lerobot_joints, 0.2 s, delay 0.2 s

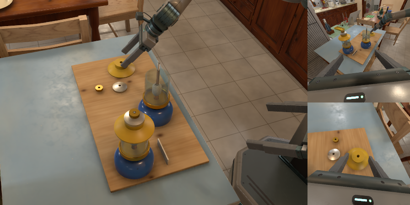R joints 61 73 -72 103 -136 66 70, 659 -584 73, 54 -31 -78, -50 -87 0, 79. L joints 51 31 -24 119 -102 81 1, 612 69 303, 35 -79 -51, -90 -44 7, 128. Torso joints 717. Camera 1146 358 929, -39 -57 -73, -85 52 5
{"right_j1.pos": 61.1, "right_j2.pos": 72.9, "right_j3.pos": -71.5, "right_j4.pos": 103.3, "right_j5.pos": -136.3, "right_j6.pos": 65.9, "right_j7.pos": 69.8, "right_grip.pos": 62, "left_j1.pos": 51.3, "left_j2.pos": 31.1, "left_j3.pos": -23.6, "left_j4.pos": 119.1, "left_j5.pos": -101.5, "left_j6.pos": 81.1, "left_j7.pos": 0.7, "left_grip.pos": 100, "t1.pos": 716.5}

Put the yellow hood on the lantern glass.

{"right_j1.pos": 59.8, "right_j2.pos": 71.0, "right_j3.pos": -71.8, "right_j4.pos": 99.0, "right_j5.pos": -137.2, "right_j6.pos": 63.1, "right_j7.pos": 69.0, "right_grip.pos": 62, "left_j1.pos": 51.3, "left_j2.pos": 31.1, "left_j3.pos": -23.5, "left_j4.pos": 119.2, "left_j5.pos": -101.5, "left_j6.pos": 81.1, "left_j7.pos": 0.7, "left_grip.pos": 100, "t1.pos": 716.5}
